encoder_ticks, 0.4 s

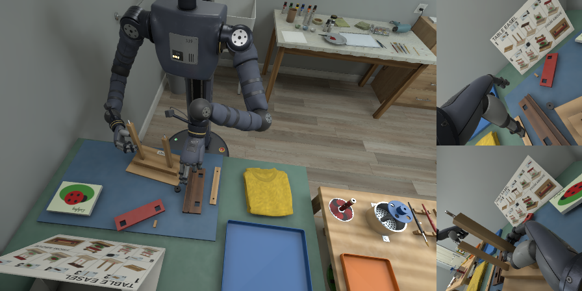R joints -10 33 -16 104 125 -27 -7, 457 -119 162, 11 99 -2, 99 -11 -4, 14, tips 14 33 123, 22 62 125, 6 62 125, -10 43 56, -21 38 54. L joints 44 30 -39 112 27 -98 44, 556 152 243, 0 0 -100, -100 0 0, 96, tips 15 12 123, 23 -106 124, 6 -106 125, -10 -40 66, -21 -39 59. Torso joints 722. Base. Camera 942 306 922, -60 -8 -80, -22 97 6
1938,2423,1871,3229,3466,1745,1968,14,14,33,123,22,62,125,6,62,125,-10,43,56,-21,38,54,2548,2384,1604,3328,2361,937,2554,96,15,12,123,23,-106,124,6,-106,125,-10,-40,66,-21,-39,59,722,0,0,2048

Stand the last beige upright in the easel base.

1937,2405,1876,3203,3467,1726,1947,0,18,60,113,22,51,121,5,49,119,-10,40,62,-21,40,56,2549,2384,1604,3325,2361,938,2553,96,15,12,123,23,-106,124,6,-106,125,-10,-40,66,-21,-39,59,722,0,0,2048
